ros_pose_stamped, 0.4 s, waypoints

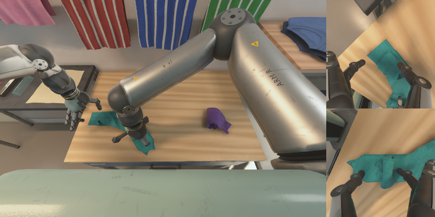R 324 112 832, 4 3 -100, 76 65 5, 74, tips 0 -47 145, 23 101 131, 0 45 147, -23 101 130. L 429 363 862, -1 0 -100, 73 -69 -1, 75, tips 0 49 145, 23 -101 131, 0 -44 147, -23 -100 132. Base. Head 0 57. Camera 124 3 1392, 54 0 -84, 0 -100 0
right_pose: {position: {x: 0.3239, y: 0.1116, z: 0.8320}, orientation: {x: 0.417, y: 0.908, z: 0.024, w: 0.014}}
right_gripper: {position: 0.0745}
right_thumb: {thumb_x: 0.0000, thumb_y: -0.0469, thumb_z: 0.1452}
right_index: {index_x: 0.0230, index_y: 0.1006, index_z: 0.1310}
right_middle: {middle_x: 0.0000, middle_y: 0.0453, middle_z: 0.1469}
right_ring: {ring_x: -0.0230, ring_y: 0.1012, ring_z: 0.1305}
left_pose: {position: {x: 0.4288, y: 0.3632, z: 0.8620}, orientation: {x: -0.918, y: -0.397, z: 0.006, w: 0.005}}
left_gripper: {position: 0.0754}
left_thumb: {thumb_x: 0.0000, thumb_y: 0.0488, thumb_z: 0.1450}
left_index: {index_x: 0.0230, index_y: -0.1009, index_z: 0.1308}
left_middle: {middle_x: 0.0000, middle_y: -0.0443, middle_z: 0.1467}
left_ring: {ring_x: -0.0230, ring_y: -0.0995, ring_z: 0.1319}
base: {forward: 0.0000, left: 0.0000, turn_left: 0.000}
head: {pan: 0.001, tilt: 1.002}

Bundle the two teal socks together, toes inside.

right_pose: {position: {x: 0.3216, y: 0.1102, z: 0.8313}, orientation: {x: 0.412, y: 0.911, z: 0.023, w: 0.013}}
right_gripper: {position: 0.0743}
right_thumb: {thumb_x: 0.0000, thumb_y: -0.0468, thumb_z: 0.1453}
right_index: {index_x: 0.0230, index_y: 0.1036, index_z: 0.1280}
right_middle: {middle_x: 0.0000, middle_y: 0.0452, middle_z: 0.1470}
right_ring: {ring_x: -0.0230, ring_y: 0.1031, ring_z: 0.1294}
left_pose: {position: {x: 0.4290, y: 0.3689, z: 0.8585}, orientation: {x: -0.843, y: -0.537, z: 0.005, w: 0.008}}
left_gripper: {position: 0.0660}
left_thumb: {thumb_x: 0.0000, thumb_y: 0.0441, thumb_z: 0.1450}
left_index: {index_x: 0.0230, index_y: -0.1020, index_z: 0.1288}
left_middle: {middle_x: 0.0000, middle_y: -0.0376, middle_z: 0.1467}
left_ring: {ring_x: -0.0230, ring_y: -0.1023, ring_z: 0.1293}
base: {forward: 0.0000, left: -0.0001, turn_left: 0.000}
head: {pan: 0.001, tilt: 1.000}
